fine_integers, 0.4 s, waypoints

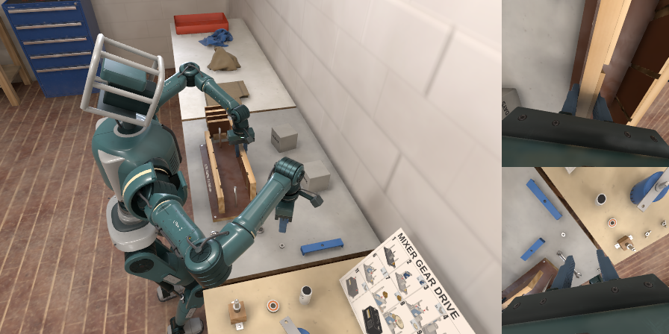R 379 -395 293, 0 -1 -100, -57 -82 0, 42. L 446 122 137, 1 0 -100, -99 17 -1, 24. Base. Camera 51 -904 1065, 29 68 -68, 92 -39 1
37900,-39473,29262,29957,-9277,70,4183,44576,12204,13659,-20243,23987,-79,2382,0,0,0

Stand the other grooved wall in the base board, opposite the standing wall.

37880,-39478,29253,29931,-9267,86,4183,44486,12179,11128,-20250,23976,-66,28,-11,0,-1
